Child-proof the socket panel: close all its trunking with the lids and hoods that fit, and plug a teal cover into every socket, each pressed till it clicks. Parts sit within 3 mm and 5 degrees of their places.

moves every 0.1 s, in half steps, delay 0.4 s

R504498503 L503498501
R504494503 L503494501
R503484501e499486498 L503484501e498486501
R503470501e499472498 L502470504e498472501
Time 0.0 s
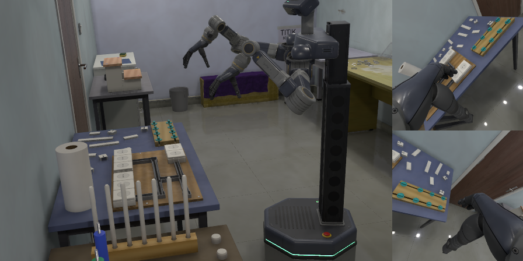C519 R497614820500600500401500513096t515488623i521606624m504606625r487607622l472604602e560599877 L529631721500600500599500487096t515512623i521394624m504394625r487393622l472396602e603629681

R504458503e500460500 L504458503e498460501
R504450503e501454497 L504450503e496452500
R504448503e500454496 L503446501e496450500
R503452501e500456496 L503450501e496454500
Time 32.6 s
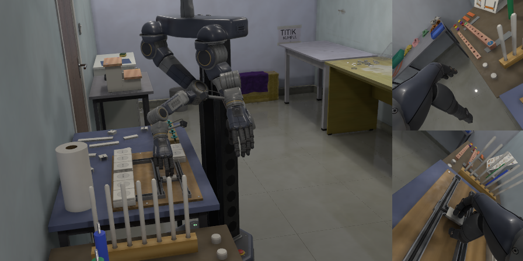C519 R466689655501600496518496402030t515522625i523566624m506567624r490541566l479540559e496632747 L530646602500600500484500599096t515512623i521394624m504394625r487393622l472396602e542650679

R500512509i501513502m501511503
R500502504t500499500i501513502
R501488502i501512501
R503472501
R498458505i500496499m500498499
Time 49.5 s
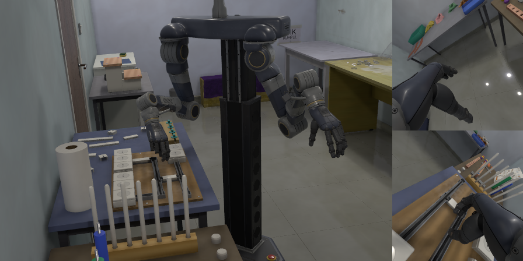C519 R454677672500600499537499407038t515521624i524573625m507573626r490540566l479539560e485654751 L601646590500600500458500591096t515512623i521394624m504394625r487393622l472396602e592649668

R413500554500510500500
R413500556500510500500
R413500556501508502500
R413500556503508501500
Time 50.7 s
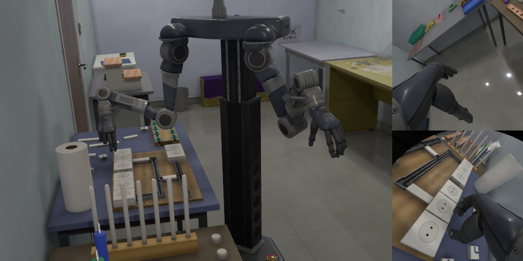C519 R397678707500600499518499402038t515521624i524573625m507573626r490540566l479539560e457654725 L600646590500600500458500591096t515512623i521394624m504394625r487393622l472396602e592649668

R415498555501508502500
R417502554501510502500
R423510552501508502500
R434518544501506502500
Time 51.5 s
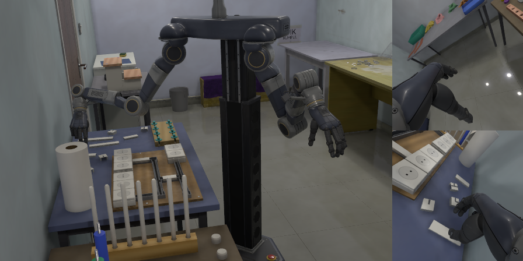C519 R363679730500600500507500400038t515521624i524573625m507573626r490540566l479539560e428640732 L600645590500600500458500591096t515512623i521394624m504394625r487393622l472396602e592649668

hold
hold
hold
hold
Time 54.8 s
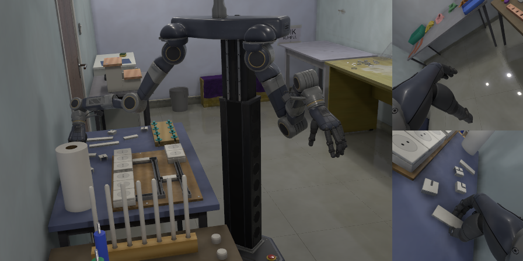C519 R359696733499600500505500400025t515524625i524564626m507565626r490540566l479539560e425638736 L601646590500600500458500591096t515512623i521394624m504394625r487393622l472396602e592649668

Rr500500497
Ri499492498l501501498
Rt502519495r500500497l500500498
R502492499
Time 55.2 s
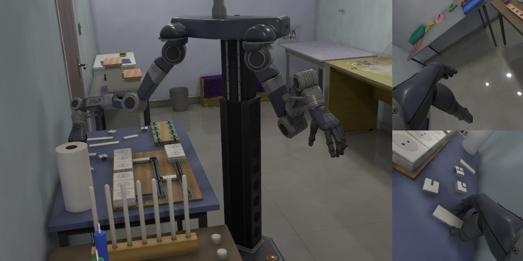C519 R359696733499600501505501400023t515526624i524564625m506564625r490540563l479539557e425638736 L600645590500600500458500591096t515512623i521394624m504394625r487393622l472396602e592649668

R502470499r500501497l500500498
R507444497498502501500
R520422486498506501500
R538426467500512500500r499501498l500501499
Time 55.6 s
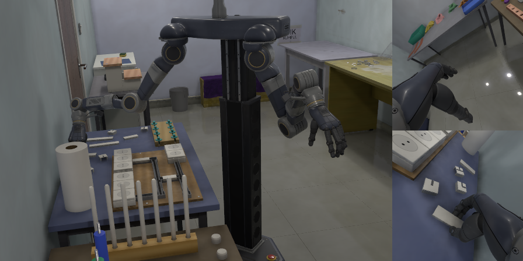C519 R359696733500600501505501400023t515526624i524564625m507564625r490540560l479540554e425638736 L600645590500600500458500591096t515512623i521394624m504394625r487393622l472396602e592649668

R561448447500520500500
R577474433499526498500
R582490429499528498500m499491496r500501499l500501499
R582498429499530498500
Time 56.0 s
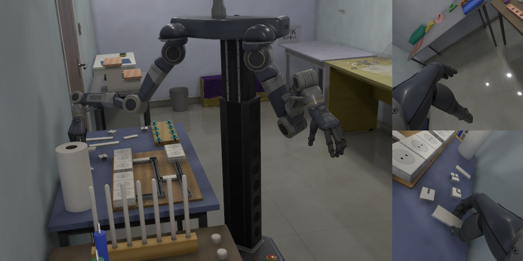C519 R362683730499600500501500400023t515526624i524564625m507564626r490541558l479540552e430641731 L600645590501600500458501591096t515512623i521394624m504394625r487393622l472396602e592649668

R582500429499530498500
R582500429500528500500
R580500430500528500500
R581500432497528499500
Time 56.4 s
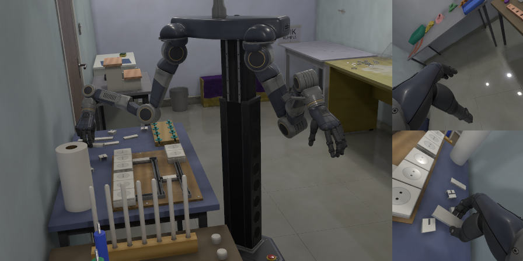C519 R376678717499600500485500401023t515526624i524564625m507564626r490542556l478541551e445650725 L600645590500600500458500591096t515512623i521394624m504394625r487393622l472396602e592649668

R581500432497530499500
R581500432500530500500
R582500431500528500500
R583500432497528499500
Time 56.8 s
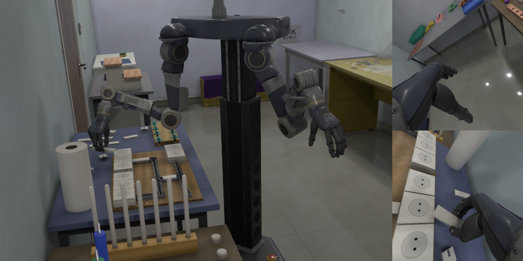C519 R393678701499600501464501407023t515526624i524564625m506564625r490542556l478541551e469656729 L601645590500600500458500591096t515512623i521394624m504394625r487393622l472396602e592649668

R583500432497530499500
R584500434497530499500
R585500436497530499500
R583500437499530498500
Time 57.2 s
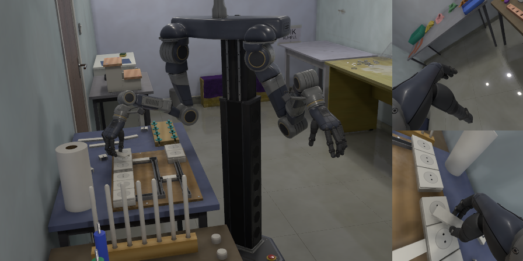C519 R413678684499600501442501418023t515526624i524564625m506564625r490542556l478541551e486655747 L601646590500600500458500591096t515512623i521394624m504394625r487393622l472396602e592649668

R583500437500530500500
R584498439500530500500
R587498440499530498500
R587500440499530498500
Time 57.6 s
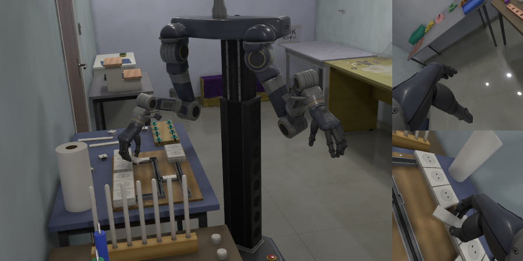C519 R432678669500600500426500433023t515526624i524564625m506564625r490542556l478541551e483655751 L601646590500600500458500591096t515512623i521394624m504394625r487393622l472396602e592649668

R587500442500530500500
R587498442500530500500
R587498442499528498500
R587504444499528498500
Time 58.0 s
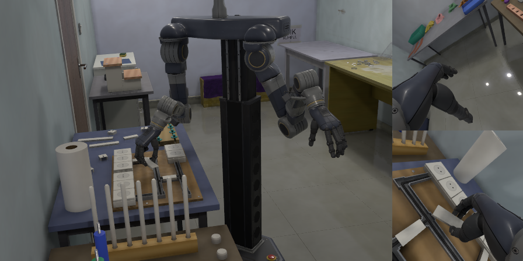C519 R451678654500600500413500451023t515526624i524564625m506564625r490542556l478541551e474657738 L601646590500600500458500591096t515512623i521394624m504394625r487393622l472396602e592649668

R581512447499526498500
R559520461499520498500
R529528482499512498500
R509526496
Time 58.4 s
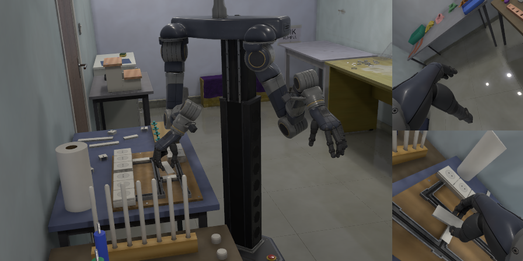C519 R470678641499600500404499471023t515526624i524564625m506564625r490542556l478541551e471653715 L601646590500600500458500591096t515512623i521394624m504394625r487393622l472396602e592649668

R501514502
hold
Rt502519495i498491497r500501500
hold
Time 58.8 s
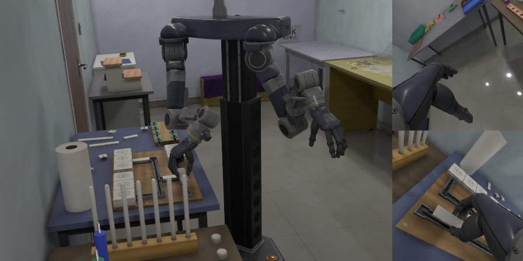C519 R481682633499600501401499483023t515526624i524564625m506564625r490542556l478541551e474650706 L601646589500600500458500591096t515512623i521394624m504394625r487393622l472396602e592649668

hold
hold
R497498504
hold
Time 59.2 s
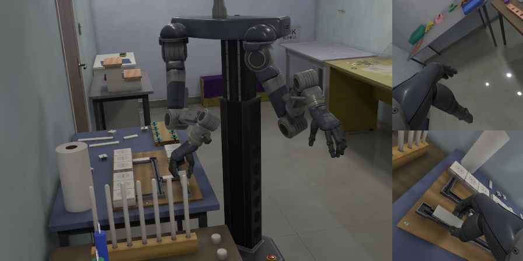C519 R481684633500600500401500483023t515526624i523564625m506564625r490543556l478541551e474650706 L601646590500600500458500591096t515512623i521394624m504394625r487393622l472396602e592649668

hold
hold
R499504503500496500500
R499510503500492500500
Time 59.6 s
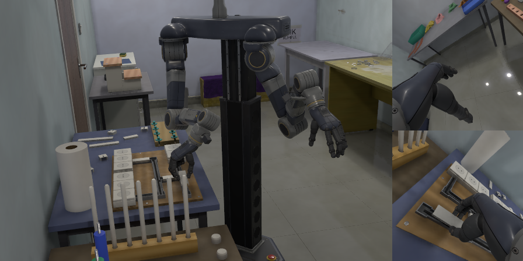C519 R481684633500600500401500483023t515526625i523564625m506564625r490543556l478541551e474651707 L601646590500600500458500591096t515512623i521394624m504394625r487393622l472396602e592649668

R499516503499494498500
R499520503
R499518503
R499514503
R499512503
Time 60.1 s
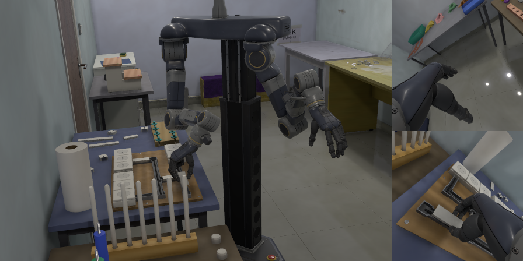C519 R481686633500600500402500480023t515526625i523564625m506564625r490543556l478541551e474651708 L601646590500600500458500591096t515512623i521394624m504394625r487393622l472396602e592649668

R499512503
hold
hold
R499500503
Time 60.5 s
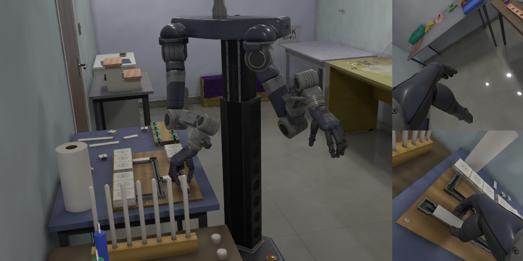C519 R481690633501600500402501480023t515526625i523564625m506564625r490543556l478541551e474652709 L601646590500600500458500591096t515512623i521394624m504394625r487393622l472396602e592649668

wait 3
R499502503t500510498i500496499m500496499
Rt500501500i500499500m500499500
Rt500499500i500502500m500502500
Rt500498500i500503500m500503500
R501500502t500497500i500504500m500504500
R501496502t500496500i500505500m500505500r500499502l500499501
R501488502t500498500m500504500r500500504l501497503
R499482503t500500499m500503500r500499504l501498505
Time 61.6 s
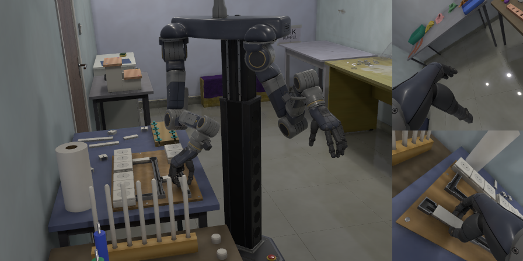C519 R480691633500600500402500480026t515524625i523565625m506565625r490543556l478541551e474652709 L601646590500600500458500591096t515512623i521394624m504394625r487393622l472396602e592649668

R499482503r500498506
R502486504t500501500r500498505l500500502
R516490506r500499504l500501503
R528494509
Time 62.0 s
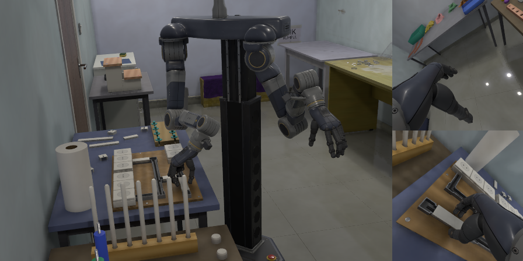C519 R481689633501600500402501480034t515521625i523571625m506570625r490542559l479539554e474651709 L601646590500600500458500591096t515512623i521394624m504394625r487393622l472396602e592649668

R528498509r500500502l500500503
R521504508
R511514506
R504522503
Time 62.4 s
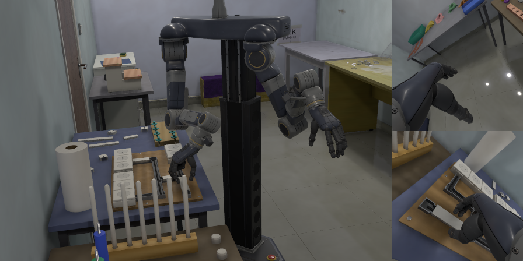C519 R484687634500600500402501480034t515522625i523571625m506571625r490541565l478540558e475651708 L601646590500600500458500591096t515512623i521394624m504394625r487393622l472396602e592649668

R501524502
R502530504i501501501
R502532504i501502501
R502536504m501502502
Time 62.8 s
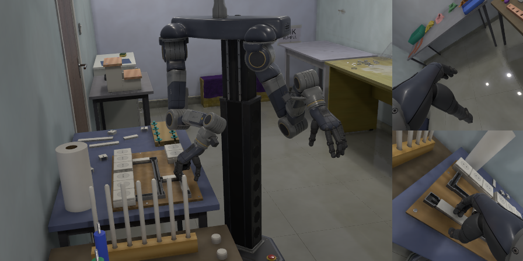C519 R487689634500600499402500480033t515522625i523570625m506570625r490540566l478539559e476651708 L601645590500600500458500591096t515512623i521394624m504394625r487393622l472396602e592649668

Ri502503502m501503502
Ri502504502
Rm501504503
Ri502505503m501505503
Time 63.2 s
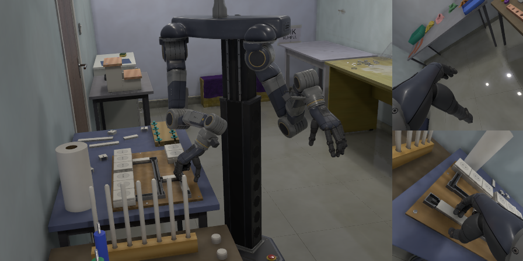C519 R486689634498600498402497481032t515522625i523569624m506569624r490540566l478539559e476651708 L601645590500600500458501591096t515512623i521394624m504394625r487393622l472396602e592649668

Ri502506503
Re517506517
Ri502507502m501506503e528508522
Re531506523
Re528506522
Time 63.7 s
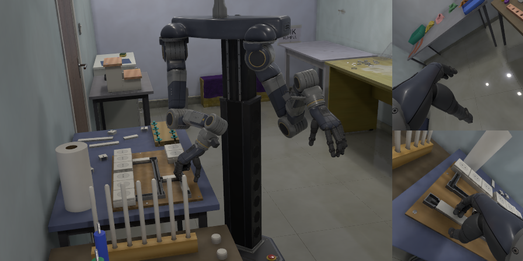C519 R487689634497600497402497481032t515522625i523569625m506569624r490540566l478539559e476651707 L601645590500600499458501591096t515512623i521394624m504394625r487393622l472396602e592649668

Ri502507502e527504520
Ri503507502m501505503e527504520
Re528502518
Re528500518
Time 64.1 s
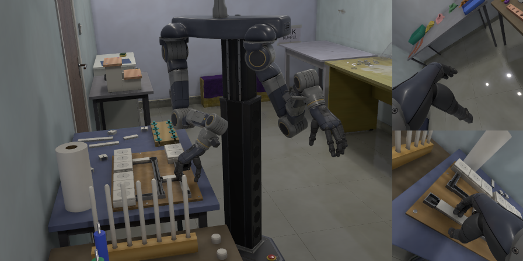C519 R487689634497600498402497481033t515522625i523570625m506571625r490540566l478539559e483652711 L601645590500600499458501591096t515512623i521394624m504394625r487393622l472396602e592649668

Ri503507501m500505503e528500518
Re529498515
Re529498515
Re531496514
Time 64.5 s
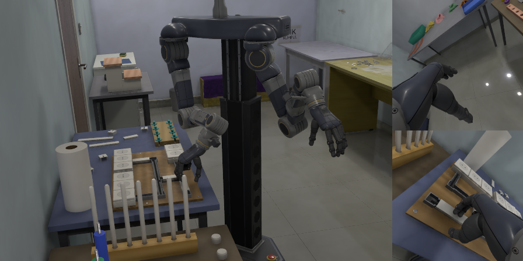C519 R487689635497600498402497481034t515522625i524570626m507571625r490540566l478539559e489652714 L601645591500600499458501591096t515512623i521394624m504394625r487393622l472396602e592649668

Re531494514
Re533492513
Ri503507501e535490513
Re536488512
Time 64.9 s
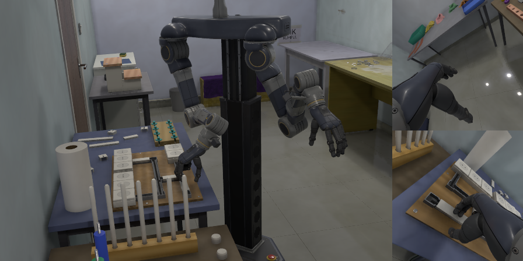C519 R487689635497600498402497481034t515522625i524571625m506571625r490540566l478539559e497651716 L601645590500600500458501591096t515512623i521394624m504394625r487393622l472396602e592649668

Re537486509
Re539482508
Re542478505
R498536501i503507502e543476502
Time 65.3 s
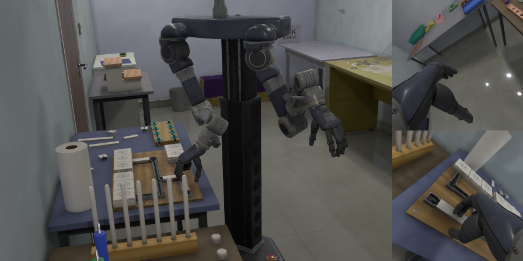C519 R487689635497600498402497481034t515522625i524571625m506571625r490540566l478539559e505648718 L601645590500600499458501591096t515512623i521394624m504394625r487393622l472396602e592649668

Ri502506502m500506504e542474500
Re543468498
Ri500504501m501507503e543464493
Ri500502501e541462489
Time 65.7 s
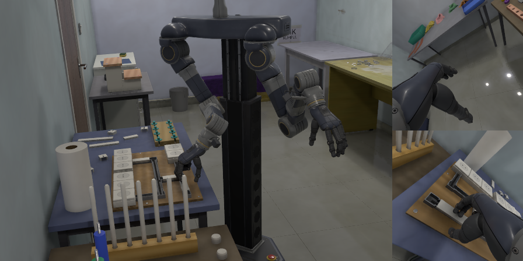C519 R487689634497600498402497480035t515522625i525573625m506570625r490540566l478539559e515643719 L601645590500600500458500591096t515512623i521394624m504394625r487393622l472396602e592649668

Ri499501500e540458486
R499532503t500499500m502509503e531464486
R500520504i499501500m502509503e515478491
R498508505m502509503e506490495
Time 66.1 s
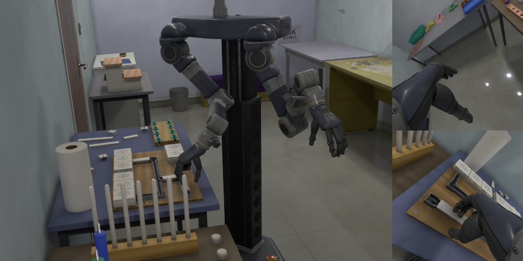C519 R487689634497600498402496480036t515522625i526575626m505570625r490540566l478539559e525635719 L601645590500600500458501591096t515512623i521394624m504394625r487393622l472396602e592649668

R497496504i498498500e505492496
R497480504i498497500e509488496
R495462504i499497500m500505501
R484454518499504498500i500498499m499496498
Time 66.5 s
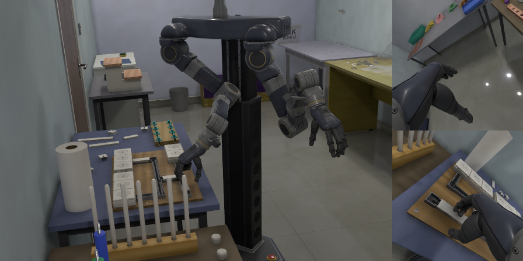C519 R487689634498600499402498480039t515521625i525577626m507573626r490540566l478539559e530629718 L601646590500600500458500591096t515512623i521394624m504394625r487393622l472396602e592649668

R459458544500514500500m499493497
R437470565500522500500e508494518
R426484574500524500500e516484515
R424496578500526500500e525466502
